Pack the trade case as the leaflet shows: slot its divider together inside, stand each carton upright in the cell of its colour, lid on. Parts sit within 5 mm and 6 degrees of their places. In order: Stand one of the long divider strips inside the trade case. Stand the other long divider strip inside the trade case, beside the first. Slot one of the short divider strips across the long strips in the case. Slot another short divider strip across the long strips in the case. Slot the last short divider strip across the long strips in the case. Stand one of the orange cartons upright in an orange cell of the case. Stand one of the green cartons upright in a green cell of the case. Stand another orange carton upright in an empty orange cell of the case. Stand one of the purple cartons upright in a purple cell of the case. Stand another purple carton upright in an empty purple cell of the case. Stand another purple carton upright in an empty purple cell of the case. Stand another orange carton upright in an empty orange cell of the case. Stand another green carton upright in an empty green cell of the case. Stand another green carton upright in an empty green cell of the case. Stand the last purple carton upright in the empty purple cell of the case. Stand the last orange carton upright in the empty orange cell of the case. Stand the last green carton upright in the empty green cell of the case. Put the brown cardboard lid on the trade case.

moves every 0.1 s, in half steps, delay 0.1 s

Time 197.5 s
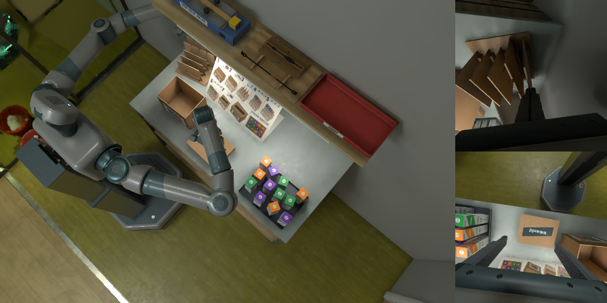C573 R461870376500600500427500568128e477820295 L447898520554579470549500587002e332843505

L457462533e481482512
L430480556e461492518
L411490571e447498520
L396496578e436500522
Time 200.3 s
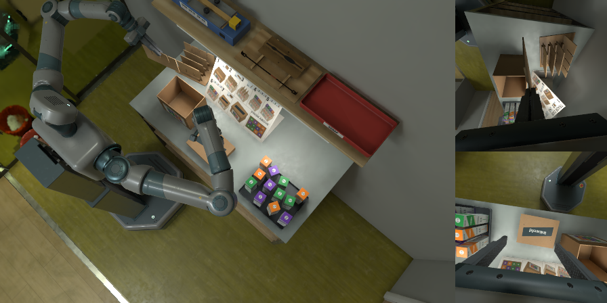C573 R460870376500600499427500568128e477820295 L402856479553579470548501588002e283822517

L568472395
L570492391
L570508391
L565524397
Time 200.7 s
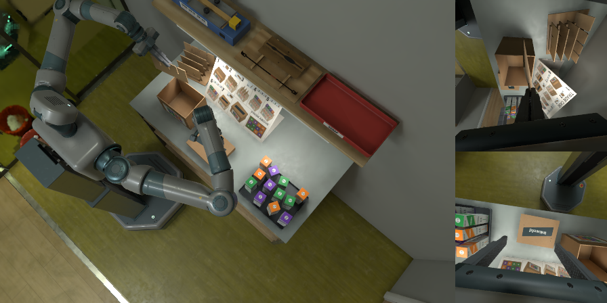C573 R460870376500600500427500568128e477820295 L415852459553579469548503588002e301816515

L558534408
L540538431
L523532455
L509518478
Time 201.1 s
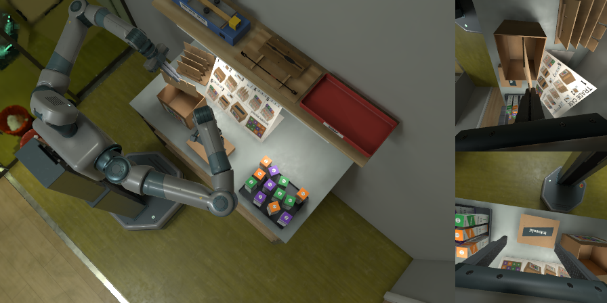C573 R461870376500600500427500568128e477820295 L425858444553579469548503588002e318817512

Le506498498
hold
hold
hold
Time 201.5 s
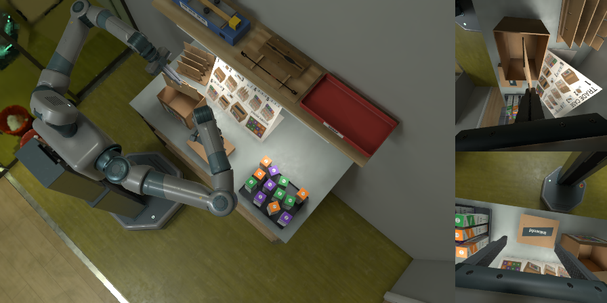C573 R460870376500600500427500568128e477820295 L426860442553579469548503588002e321817511

L498508501500498500500
L500520503
L497536502500500500500
L496550501500502500500
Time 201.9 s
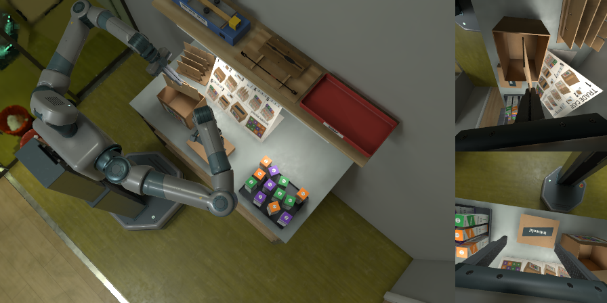C573 R461870376500600500427500568128e477820295 L427862443553579469547503588002e321818511

L496570501500506500500
L497586500500508500500
L497598500502512499500
L496604498502512499500
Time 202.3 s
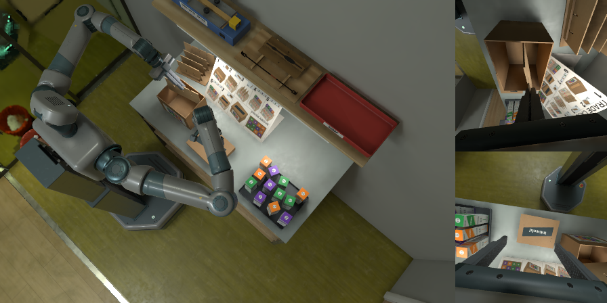C573 R461870376500600500427500568128e477820295 L426875443552579467551503586002e321826511

L496604498500512500500e499564496
L497600500500512500500
L497584500500510500500
L494568499500508500500
